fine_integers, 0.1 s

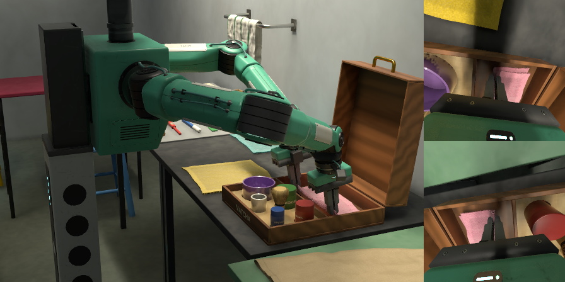R 521 -415 46, 16 3 -99, -99 1 -16, 4. L 521 -203 46, 17 -4 -99, 99 1 16, 4. Base. Camera -321 -1751 732, 33 89 -30, 94 -35 -1
52146,-41474,4607,-21186,21255,-1413,400,52071,-20317,4561,21131,21195,1332,382,0,0,0

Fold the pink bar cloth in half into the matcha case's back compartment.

51578,-41531,3881,-21201,21281,-1267,132,51504,-20379,3856,21205,21263,1301,128,2,-4,-4
